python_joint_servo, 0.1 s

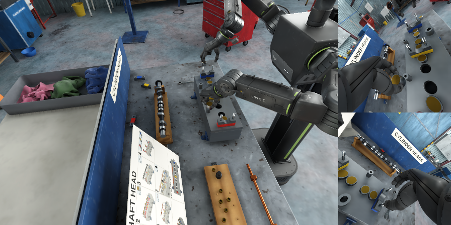R joints 135 40 -123 134 73 -67 98, 438 -116 229, 0 0 -100, 100 -4 0, 43, tips 13 11 105, 20 67 105, 5 67 106, -9 34 54, -18 33 48. L joints 112 57 -112 110 105 -47 -11, 501 161 193, 1 2 -100, -52 85 1, 23, tips 13 -20 105, 20 -55 105, 5 -56 105, -9 -36 47, -18 -35 43. Torso joints 702. Base. Camera 672 728 773, 1 -68 -73, -99 8 -9
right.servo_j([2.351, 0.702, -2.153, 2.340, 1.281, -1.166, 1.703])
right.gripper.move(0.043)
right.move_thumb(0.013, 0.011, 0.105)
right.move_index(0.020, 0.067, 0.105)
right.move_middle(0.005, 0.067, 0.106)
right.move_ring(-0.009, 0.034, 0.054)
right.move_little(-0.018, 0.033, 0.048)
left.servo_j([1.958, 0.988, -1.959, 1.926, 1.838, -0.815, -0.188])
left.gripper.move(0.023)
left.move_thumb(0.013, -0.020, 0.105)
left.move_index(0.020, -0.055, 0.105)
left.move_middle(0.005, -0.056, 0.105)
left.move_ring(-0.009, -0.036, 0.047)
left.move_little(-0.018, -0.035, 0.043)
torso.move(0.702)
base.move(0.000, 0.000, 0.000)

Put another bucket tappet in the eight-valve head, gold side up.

right.servo_j([2.428, 1.007, -2.261, 2.345, 1.279, -1.148, 1.386])
right.move_ring(-0.009, 0.034, 0.055)
right.move_little(-0.017, 0.033, 0.049)
left.servo_j([2.089, 1.081, -2.071, 2.210, 1.419, -0.822, 0.546])
left.gripper.move(0.008)
left.move_thumb(0.015, -0.040, 0.098)
left.move_index(0.019, -0.046, 0.102)
left.move_middle(0.005, -0.046, 0.101)
left.move_little(-0.018, -0.035, 0.042)
torso.move(0.700)
